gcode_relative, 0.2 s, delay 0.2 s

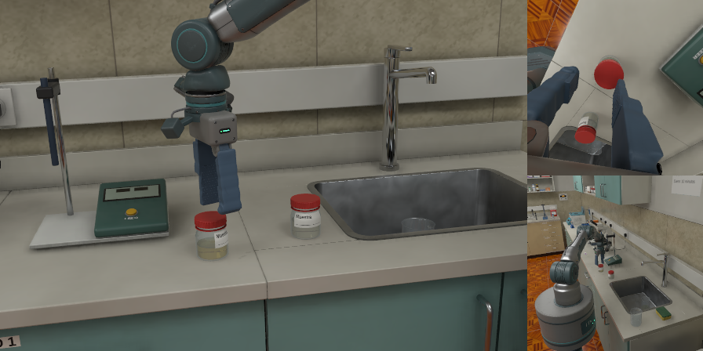R -145 727 977, 2 3 -100, 40 91 4, 56. Camera -835 124 1276, 78 56 -28, 57 -82 -3

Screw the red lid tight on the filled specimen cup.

G91 G1 X-3.2 Y-2.8 Z-1.8 A-0.3 B0.2 C21.5 S5.8
